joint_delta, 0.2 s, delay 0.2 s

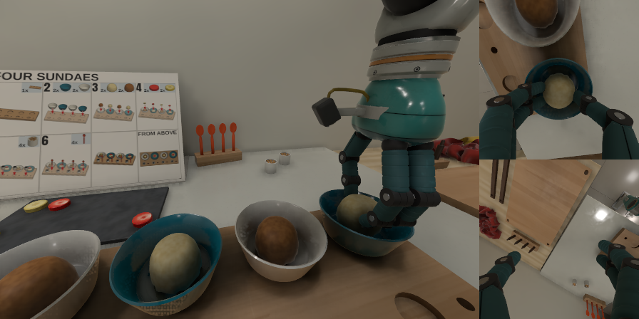R joints 62 135 -38 114 -62 89 70, 272 -503 346, 20 -17 -97, -47 85 -25, 112, tips 0 -65 145, 12 64 147, -12 63 147. L joints 111 -3 -85 64 -77 78 72, 345 -223 85, -1 -1 -100, 96 -26 0, 38, tips 0 27 145, 12 -28 147, -12 -27 146. Torso joints 486. Base. Head -13 22. Camera 199 -21 221, 90 -21 -37, -23 -97 0

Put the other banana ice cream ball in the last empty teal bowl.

R500500500500500500500501t500500500i500500500m500500500 L488494490497492489500485t500491497i500508498m500506499 E500500
